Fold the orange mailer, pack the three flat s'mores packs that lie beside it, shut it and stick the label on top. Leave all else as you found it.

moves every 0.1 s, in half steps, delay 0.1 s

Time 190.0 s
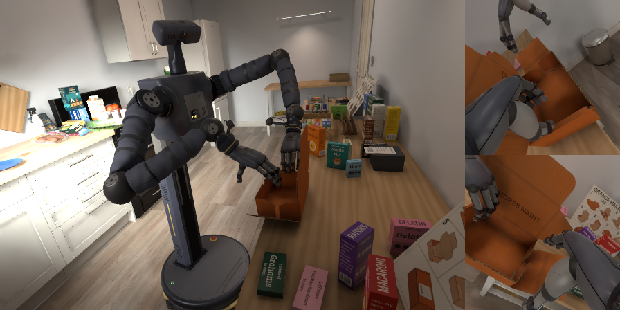C522 R516597429513599506594490468096t515482620i521608623m504612623r487613618l472610598e416582409 L547610470500599490538510592039t515480624i521426626m504425625r488426622l473423609e558514559

L486532467495502496500t500506500i500494500m500495500r500494500l500494500
R498500499 L488538474t500507500i500493500m500494500r500494500
L492542483504500495500t500506500i500494500m500494500r500494500l500494500
L498546490510498492500t500508500i500493500m500492500r500493500l500493500
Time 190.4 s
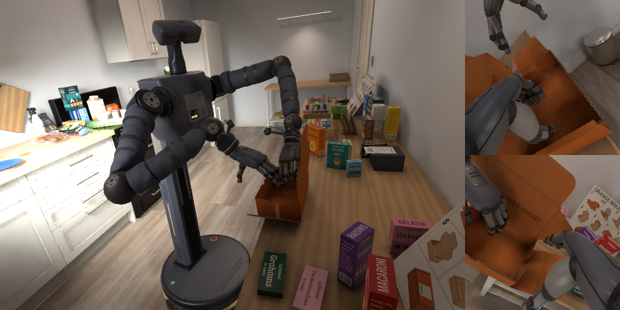C522 R516597429513599507594490468096t515482620i521608623m504612623r487613618l472610598e416582409 L545617464502599487539511591052t515486624i521419626m504420625r488419622l473417609e558521552

L500542496510498492500l500494500
L498528499509500495500t500505500i500495500m500495500r500495500l500496499
L499516502505500498500
hold
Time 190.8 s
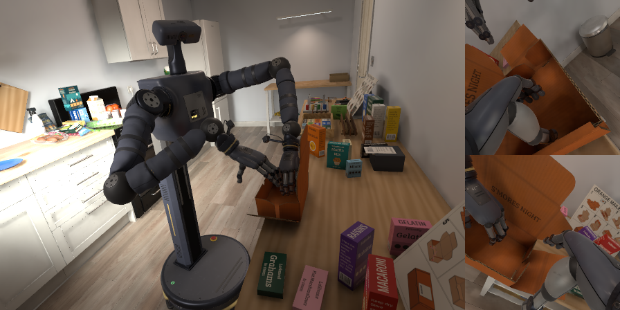C522 R516597429513599507594490468096t515482620i521608623m504612623r487613618l472610598e416582409 L545625462507600495539502592068t515495624i521411626m504411625r488411622l473410609e555522543

hold
hold
Ll499496499
hold
hold
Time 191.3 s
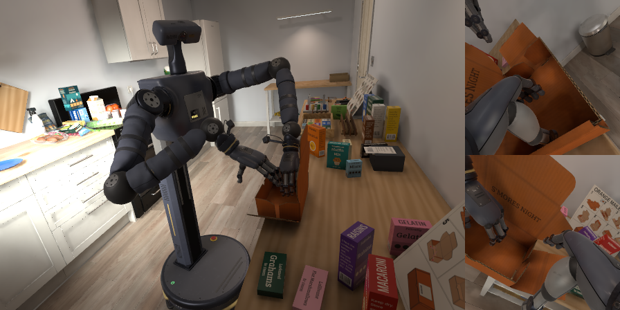C522 R516597429513599507594490468096t515482620i521608623m504612623r487613618l472610598e416582409 L545626463507600495539502592070t515495624i521410626m504410625r488410622l473412609e555523543

L499500502
hold
L497500501
hold
hold
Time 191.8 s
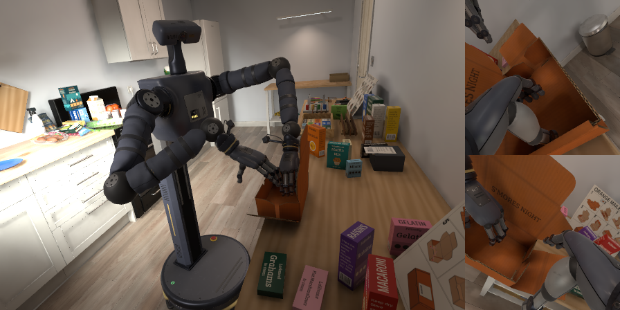C522 R516597429513599507594490468096t515482620i521608623m504612623r487613618l472610598e416582409 L545626463507600495539502592070t515496624i521410626m504410625r488410622l472408608e555522543

Ri500507496m500500499
Ri500505497
Rt500502501i500502499m500498500r500499501l500499500
Rt500504502i500497501m500496502r500497502l500498501
Rt500506503i500496501m500495503r500495503l500496503
Rm500496503r500495502l499499501
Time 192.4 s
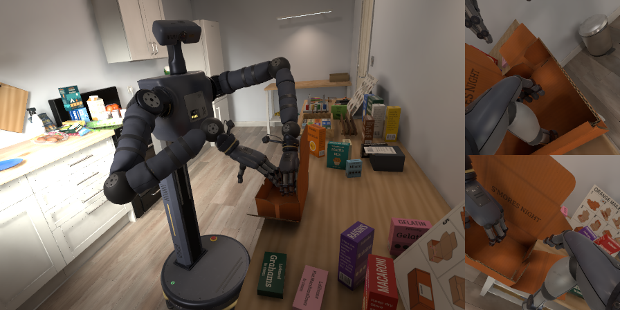C522 R516597429513599507594490468096t515483621i521607623m504611623r487612619l472609599e416582409 L545626463507600495539502592070t515496624i521410626m504410625r488410622l472408608e555522543

Rl500498502
Rl501497502
hold
R498502495498498499500t500504501i500501500m500495500r500495500l500496502 L500502500
R488512464492496494500t500508502m500498500l500496502 L503518497
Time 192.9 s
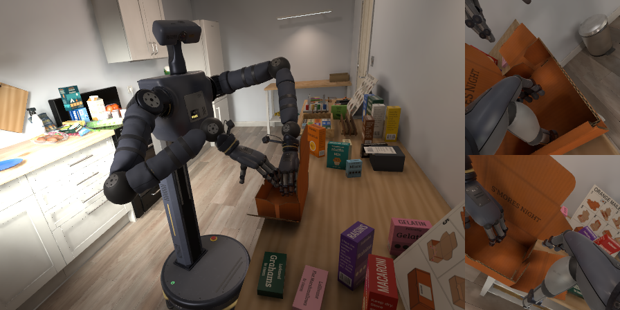C522 R516597429513599506594490468096t515488623i521601626m504607625r487607621l472605602e416582409 L545626463507600495539502592070t515496624i521410626m504410625r488410622l472408608e555522543

R478522428485492489500t500507501i500499500m500497500l500498501 L505534494501502498500
R470526412483488485500i500497500m500495500r500495500l500499501 L501536494
R471526410481488485500t500504500i500496500m500491500r500494500l500496502 L501526494
R475526411479488484500t499504500i500496500m500495500r500494500l500494503e431448497 L500520500t500499500
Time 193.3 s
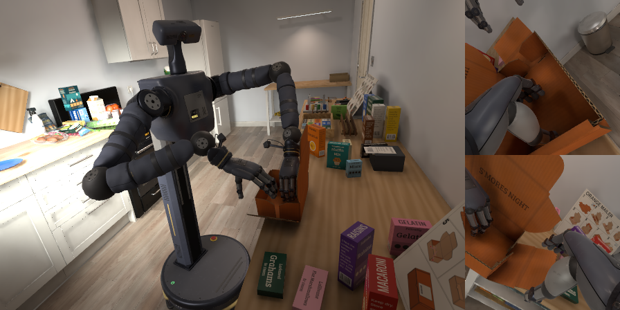C522 R512602414521598497595479476089t515496625i521599626m504601625r488600621l472602604e403577408 L545631461508600495539501592072t515498624i521411626m504410625r488410622l472408608e555527541

R482532415481486485500t500504500i500493500m500493500r500494500l500493503e444448497 Lt500497500
R489538422484478486500t500504500i500496500r500494500l500495502 L504520502i500498500
R493542433490474489500t500504500i500494500m500492500r500494500l500492503 Lt501497501
R497538450496472494500t500504500m500495500r500494500 Lt501496501i500498500
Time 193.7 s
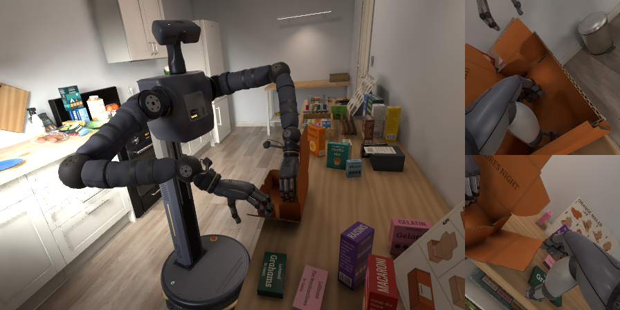C522 R508609397533594488594466493077t515501625i521593626m504593625r488592621l472594607e391566407 L545631461508600495539502592072t515498624i521412625m504410625r488410622l472408608e555527541

R500534467499472497500t500504500m500495500r500495500e509500495 Li500497500
R502532481503470499500t500504500i500497500m500495500r500495500l500497500e513532506 Lt501495501
R504532491505466498500t500504500i500497500
R506528496509462495500t500504500i500497500m500496500r500496500l500497500
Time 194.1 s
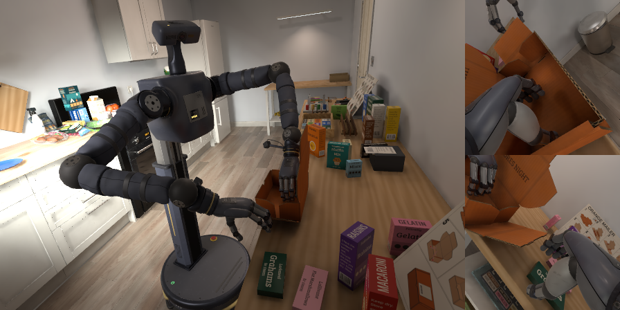C522 R507616391536593496593464512067t515506625i521588626m504586625r488586621l472587609e392566406 L545631461508600495540501592072t515498625i521411626m504410625r488410622l472408608e555527541

R508526502510462493500t500504500i500497500 Lt500497500i500498500
R510520507509464491500t500504500i500497500m500497500r500497500l500497500 Lt500495500i500502500m500501500
R510516507509468491500t500504500i500497500 Lt500490500i500504500m500503500
R509512509510470492500t500504500i500497500m500498500r500498500
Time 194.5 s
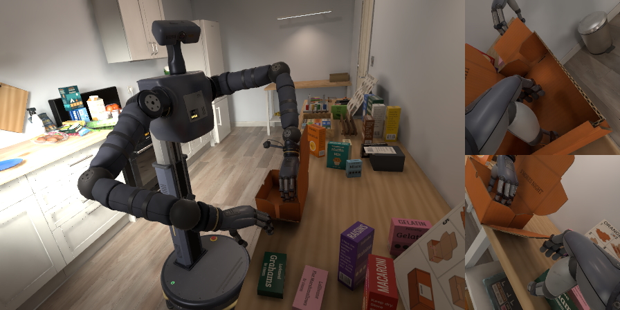C522 R508620392541590513584457534058t515510625i521585626m504582626r488582621l472584609e399578409 L545631461508600495540501592072t515498624i521411625m504411625r488410622l472408608e555527541

R508506510510474492500i500496500 Lt500491501m500501500
R510496516510482487500t500505500i500498500m500498500 Lt500493501i500502501m500499500
R515478525513492482500t500501500i501498500m500499500 Lt500494500i500501500
R518462533514498478500t500499500 Lt500495500
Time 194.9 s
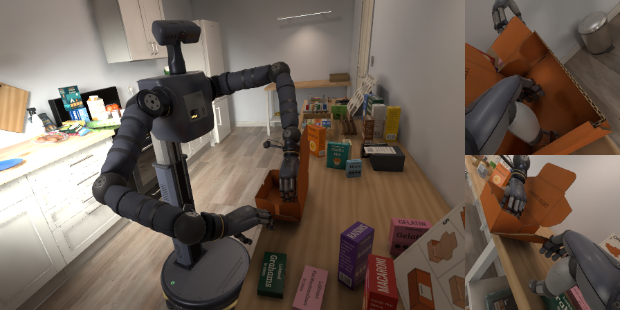C522 R510620395544586525574449543052t515514625i520581626m504581626r488581621l472583609e407584411 L545631461508600495539501592071t515498624i521412625m504413625r488410622l472408608e554527540

R518458537512500479500
R519462540511500481500e486512511 Lt500496500m500499500
R522468543509500484500 Li500500501
R523474546507500490500
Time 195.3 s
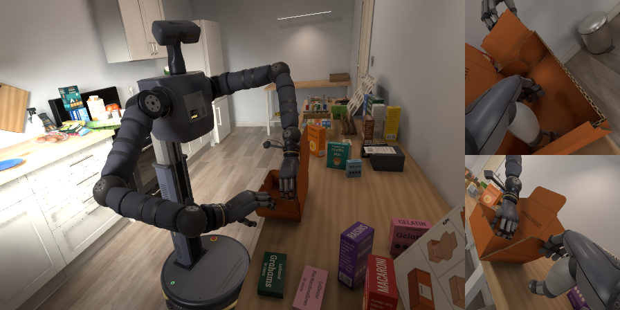C522 R514610405558574534564433538052t515513625i521580626m504580626r488581621l472583609e405587414 L545631461508600495539501592072t515498624i521411625m504411625r488410622l472408608e554527540

R521478545506500492500 Lt500496501
R518486537504500495500 Lt500497501
R514492526503500497500
R510498516i499501500 Lt500497500
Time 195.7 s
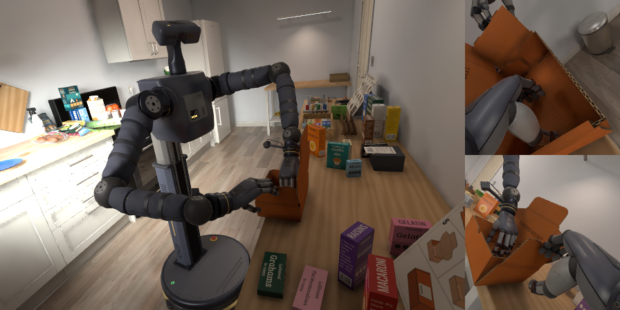C522 R518606414561570536560429536052t515513625i521580626m504580626r488581621l472583609e404589416 L545631461508600495539502592072t515498624i521412626m504411625r488410622l472408608e555528541

R508500506i499501499 Lt500494500i500501500
Lt500491500i500502500m500501500
Lt500492501i500501500
Lt500494501
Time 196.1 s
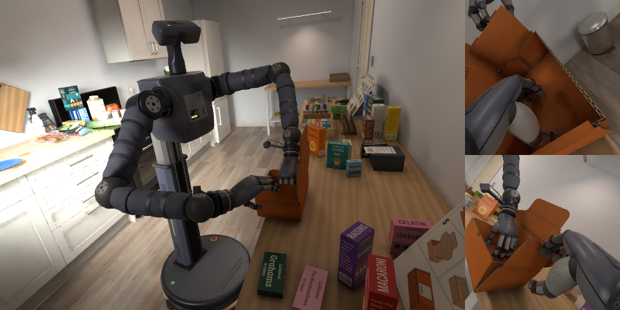C522 R519605416562569537560428535052t515513625i520580625m504580626r488581621l472583609e404590416 L545631461508600495539502592072t515498624i521412626m504411625r488410622l472408608e555528541

Lt500495501i500501500m500499500
Lt500496500
R504504495i501501501 Li499500500
R507506494
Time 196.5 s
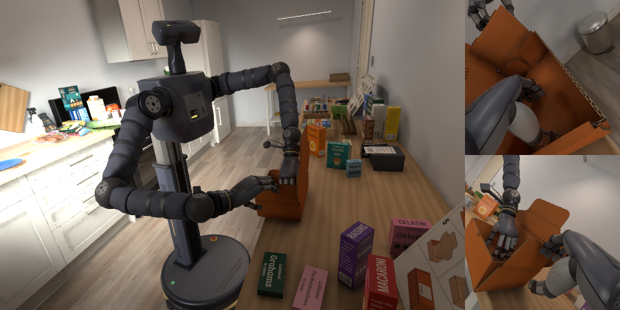C522 R519605416562569537560428535052t515513625i520580625m504580626r488581621l472583609e404590416 L545631461508600495539501592072t515498624i521412625m504411625r488410622l472408608e555527541

hold
Lt500497501
Li500499500
hold
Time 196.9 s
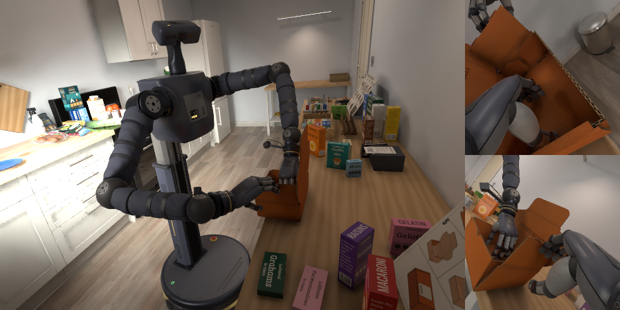C522 R519606416562569537560428535053t515513625i521581626m504580626r488581621l472583609e405590416 L545631461508600495540502592072t515498624i521412625m504411625r488410622l472408608e555528541

R507500514
R517498539 Lt500496500i500499500
R523504555e501504503 Lt500494500i500500501
R526512558m500501500r500501500 Li500501500m500501500
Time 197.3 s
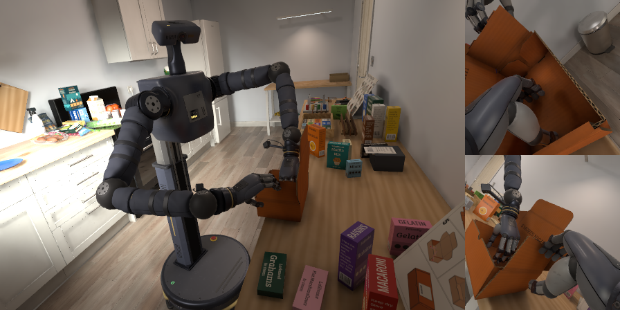C522 R521605421562569537560428535052t515513625i521580626m504580626r488581621l472583609e404591417 L545631461508600495540501592072t515498624i521412625m504411625r488410622l472408608e554527540

R525518547499494502500 Li500501500
R526524530496484505500t500499500 Lt500496500
R527524513494476508500i500503500m500501500l500501500 Li500500501m500499500
R529522504491472511500 Lt500496501
